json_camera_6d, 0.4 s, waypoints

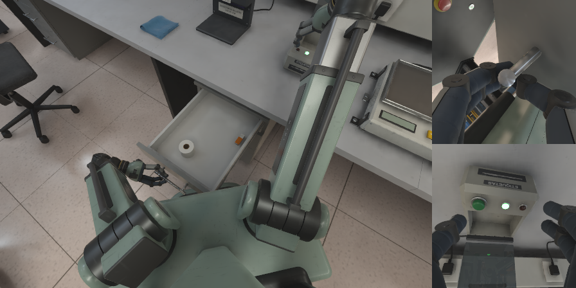R 312 -313 572, 15 2 99, -94 -31 15, 86, tips 0 -52 146, 12 51 147, -12 51 147. L -222 142 781, 90 29 32, 40 -84 -37, 0, tips 0 11 145, 12 3 142, -12 -10 147. Camera 786, 0 -45 -89
{"right": {"position": [0.312, -0.313, 0.572], "rotation": [-0.308, 0.951, 0.026, -0.939, -0.308, 0.153], "gripper": 0.086, "thumb": [0.000, -0.052, 0.146], "index": [0.012, 0.051, 0.147], "middle": [-0.012, 0.051, 0.147]}, "left": {"position": [-0.222, 0.142, 0.781], "rotation": [-0.156, -0.464, 0.872, 0.402, -0.836, -0.373], "gripper": 0.000, "thumb": [0.000, 0.011, 0.145], "index": [0.012, 0.003, 0.142], "middle": [-0.012, -0.010, 0.147]}}

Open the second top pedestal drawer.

{"right": {"position": [0.225, -0.280, 0.585], "rotation": [-0.417, 0.909, 0.019, -0.890, -0.412, 0.193], "gripper": 0.078, "thumb": [0.000, -0.046, 0.146], "index": [0.012, 0.045, 0.147], "middle": [-0.012, 0.045, 0.147]}, "left": {"position": [-0.225, 0.143, 0.782], "rotation": [-0.159, -0.463, 0.872, 0.399, -0.838, -0.372], "gripper": 0.024, "thumb": [0.000, 0.026, 0.145], "index": [0.012, -0.018, 0.144], "middle": [-0.012, -0.024, 0.146]}}
